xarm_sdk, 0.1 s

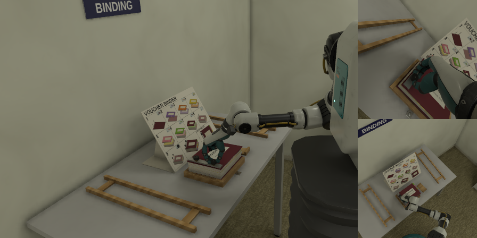R 399 -410 95, 0 0 -100, 100 -7 0, 14, tips 13 33 123, 24 64 125, 6 59 124, -11 43 56, -22 42 51. Base. Camera 235 659 696, 25 -90 -36, -97 -23 -9
arm.set_servo_cartesian([399.3, -410.3, 94.6, 179.9, 0.0, 85.8])
arm.set_gripper_position(123)
arm.move_thumb(13.4, 33.0, 123.3)
arm.move_index(23.9, 64.3, 125.3)
arm.move_middle(5.8, 59.5, 124.1)
arm.move_ring(-10.6, 42.6, 55.6)
arm.move_little(-22.1, 42.1, 50.8)
base.move(0.0, 0.0, 0.0)

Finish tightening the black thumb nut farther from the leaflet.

arm.set_servo_cartesian([399.6, -410.0, 95.4, 179.9, -0.1, 78.0])
arm.set_gripper_position(2)
arm.move_thumb(26.3, 64.0, 108.3)
arm.move_index(20.5, 45.0, 118.1)
arm.move_middle(5.8, 48.5, 119.1)
arm.move_ring(-10.8, 42.9, 55.2)
arm.move_little(-21.4, 41.3, 51.3)
base.move(0.1, -0.1, 0.0)
